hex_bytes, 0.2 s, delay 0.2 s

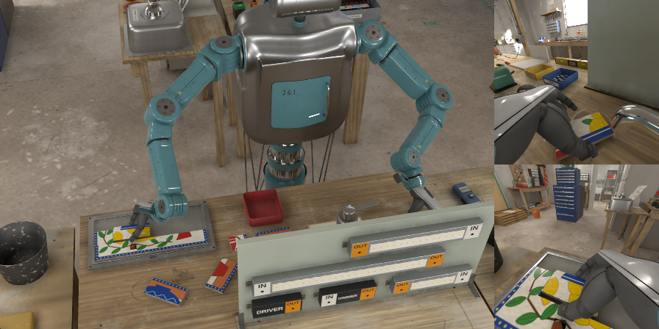R -355 1348 1217, -56 80 -22, -19 13 97, 41, tips 16 9 125, 15 85 125, 6 44 69. L 512 1350 1203, -25 81 -54, -91 0 42, 50, tips 15 -2 125, 15 -91 125, 6 -44 74. Base. Camera 1381, 0 67 75, 100 1 0

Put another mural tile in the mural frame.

7FF7F480380080080096680080080080D7F68008008008008008008008008008007B0800800800800800800800800800800800800
